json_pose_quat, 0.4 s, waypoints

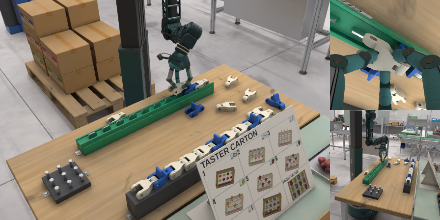R 133 -268 113, -3 -3 -100, 71 70 -4, 27, tips 0 -21 152, 19 11 152, -19 11 152. Base. Camera 262 -1548 921, -12 80 -59, 99 13 -4
{"arm": {"position": [0.133, -0.268, 0.113], "rotation": [0.007, -0.388, -0.922, 0.019], "gripper": 0.027, "thumb": [0.000, -0.021, 0.152], "index": [0.019, 0.011, 0.152], "middle": [-0.019, 0.011, 0.152]}, "base": [0.000, 0.000, 0.000]}

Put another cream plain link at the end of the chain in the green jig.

{"arm": {"position": [0.135, -0.265, 0.106], "rotation": [0.004, -0.382, -0.924, 0.012], "gripper": 0.012, "thumb": [0.000, -0.011, 0.147], "index": [0.003, 0.002, 0.144], "middle": [-0.003, 0.002, 0.144]}}
